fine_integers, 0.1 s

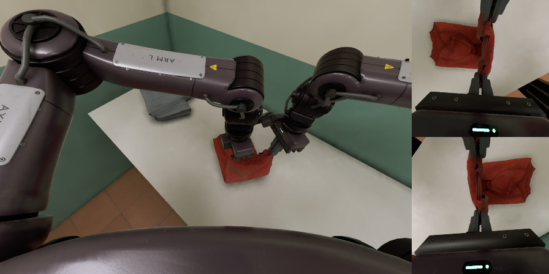R 391 -225 187, -6 10 -99, 98 19 -4, 4. L 373 -102 188, -2 -11 -99, -98 -19 4, 5. Base. Head 0 54. Camera 128 -2 636, 58 0 -82, 0 -100 0
39088,-22476,18669,-19298,-23414,-572,384,37321,-10155,18762,23490,-19319,932,501,0,0,0,0,9491

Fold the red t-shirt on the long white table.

39077,-22488,18668,-19292,-23415,-553,0,37329,-10146,18762,23493,-19320,926,651,2,1,0,3,9473
